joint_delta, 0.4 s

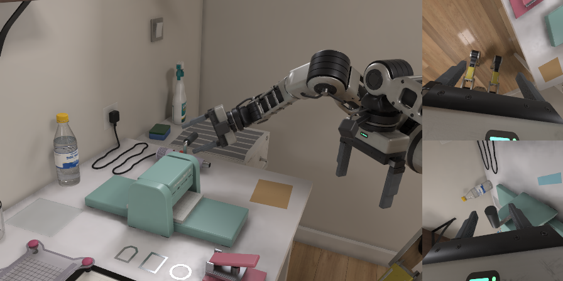R joints 126 -2 124 111 141 59 161, 508 -519 155, 86 -28 -42, -33 31 -89, 69. L joints 120 11 -83 92 -60 101 -94, 341 -23 248, 0 0 -100, 0 -100 0, 110. Torso joints 240. Camera 871 467 616, -36 -84 -41, -93 38 5

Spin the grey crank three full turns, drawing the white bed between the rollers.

R565469464606460548480541 L500500500501500500500500
